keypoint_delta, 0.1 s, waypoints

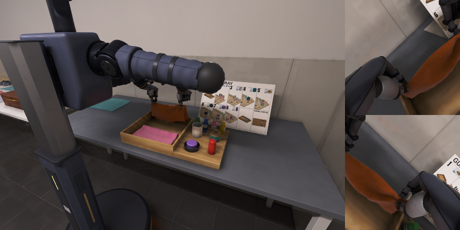R 44 376 907, -3 100 8, 21 -7 97, 0, tips 16 37 124, 16 56 124, 7 45 63, -10 42 56, -22 42 51. L -122 376 982, 8 100 3, -59 7 -80, 0, tips 15 -39 125, 16 -55 126, 6 -45 63, -10 -43 56, -22 -42 51. Base. Camera 534, -1 43 90, 100 2 0

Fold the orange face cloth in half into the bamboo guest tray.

R502502503499500501499500501t501514495i502487495m500500500r500499501l500500500 L502502503496501497502500504t502478492i504521491m500501500r500500500l500500500 B501500500
